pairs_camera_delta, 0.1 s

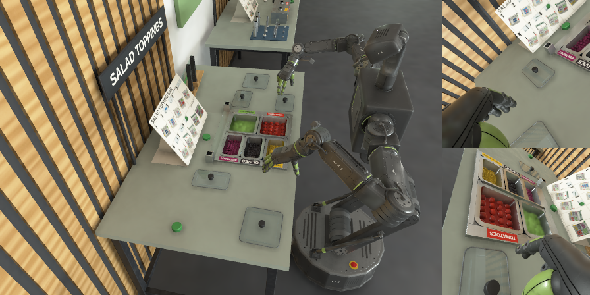R 373 -337 1905, 4 73 68, -67 52 -52, 96, tips 15 -12 123, 23 105 125, 7 106 126, -10 40 71, -21 38 64. L 225 81 1236, 5 73 68, 93 21 -30, 96, tips 15 10 124, 21 -104 125, 4 -104 126, -13 -105 122, -27 -100 105. Base. Camera 2019, -5 -73 -68

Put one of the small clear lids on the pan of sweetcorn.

R: position x=+1 y=+2 z=+1 grip=-3 thumb thumb_x=+0 thumb_y=+9 thumb_z=+2 index index_x=+1 index_y=-10 index_z=+1 middle middle_x=+0 middle_y=-9 middle_z=+0 ring ring_x=+0 ring_y=+0 ring_z=-5 little little_x=+0 little_y=+0 little_z=-4 | L: position x=+0 y=+0 z=+0 thumb thumb_x=+0 thumb_y=+0 thumb_z=+0 index index_x=+0 index_y=+0 index_z=+1 middle middle_x=+0 middle_y=+0 middle_z=+0 ring ring_x=+1 ring_y=+0 ring_z=+0 little little_x=-1 little_y=-2 little_z=-2 | base forward=+0 left=+0 turn_left=+0.0
